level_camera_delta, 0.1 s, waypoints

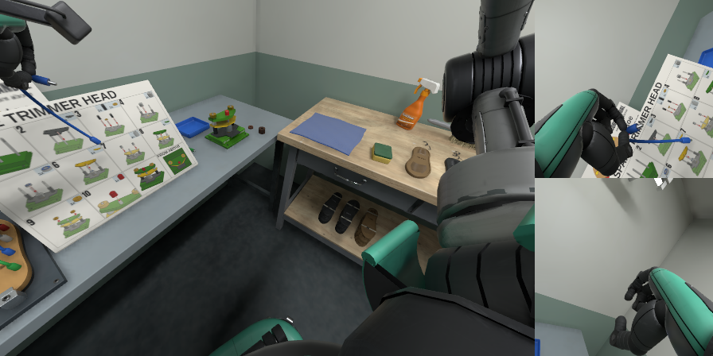R -15 -136 404, -38 66 64, -34 -75 57, 15, tips 17 26 106, 17 68 108, 6 44 74, -10 40 66, -21 39 59. L -377 108 315, -47 85 23, 31 40 -86, 0, tips 16 -37 107, 19 -52 109, 7 -45 63, -10 -44 55, -22 -42 51. Base. Head -30 38. Camera 455, 4 70 72, 100 -6 0

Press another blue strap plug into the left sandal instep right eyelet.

R499500499500500499499t500500500i501500499m500500500r500500500l501500500 L500500499500500500500t502490495i502509494m500500500r500500500l500500500 B473533527 E501499
